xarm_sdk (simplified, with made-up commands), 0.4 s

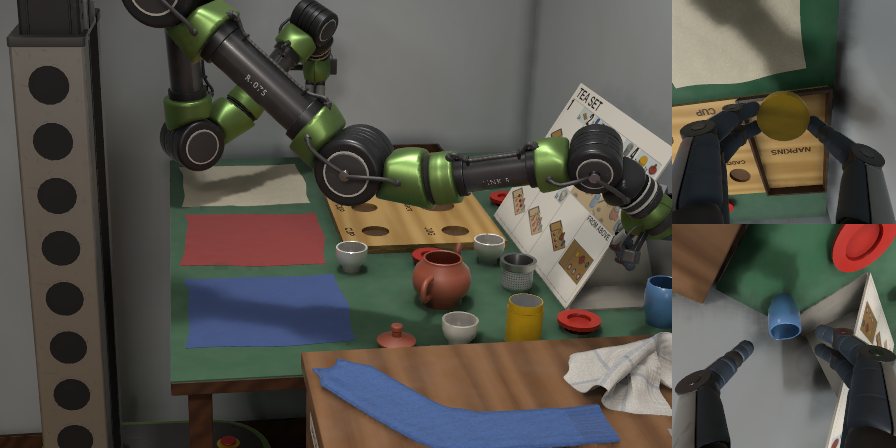R 796 -403 120, 36 45 -82, -78 62 0, 68, tips 0 -43 145, 12 42 147, -12 42 147. L 350 413 112, 0 -1 -100, 18 98 -1, 47, tips 0 32 145, 12 -33 146, -12 -31 146. Base. Camera 159 -1870 763, 10 93 -36, 100 -10 2
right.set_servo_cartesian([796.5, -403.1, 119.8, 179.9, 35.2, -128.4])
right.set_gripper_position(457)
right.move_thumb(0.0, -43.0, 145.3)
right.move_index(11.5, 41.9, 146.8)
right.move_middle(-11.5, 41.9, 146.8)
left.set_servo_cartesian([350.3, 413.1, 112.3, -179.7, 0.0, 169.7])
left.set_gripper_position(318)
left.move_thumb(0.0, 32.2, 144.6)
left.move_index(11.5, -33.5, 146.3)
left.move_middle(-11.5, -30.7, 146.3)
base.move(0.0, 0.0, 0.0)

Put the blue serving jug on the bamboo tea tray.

right.set_servo_cartesian([815.0, -380.4, 78.8, 179.9, 35.2, -128.4])
right.set_gripper_position(460)
right.move_thumb(0.0, -42.7, 145.3)
right.move_index(11.5, 42.4, 146.8)
right.move_middle(-11.5, 42.5, 146.8)
left.set_servo_cartesian([350.3, 413.0, 112.4, -179.7, 0.0, 169.7])
left.set_gripper_position(218)
left.move_thumb(0.0, 19.3, 142.1)
left.move_index(11.5, -19.7, 143.9)
left.move_middle(-11.5, -21.5, 144.6)
base.move(0.2, 0.1, 0.0)
